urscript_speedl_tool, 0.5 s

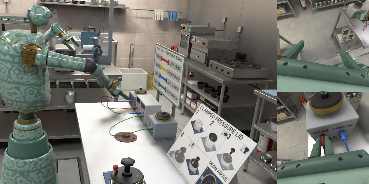R -36 650 1961, 78 58 23, 27 1 -96, 13. L -484 389 2375, 73 68 -6, -21 14 -97, 110. Base. Camera 708, 2 29 96, 100 -7 0

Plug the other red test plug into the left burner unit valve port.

speedl(in_tool([0.006, -0.001, 0.009, 0.00, 0.00, 0.00]), a=5) # right
rq_move(255) # right
speedl(in_tool([0.000, 0.000, 0.000, 0.00, 0.00, 0.00]), a=5) # left
rq_move(0) # left
set_base([-0.001, 0.000, 0.000])
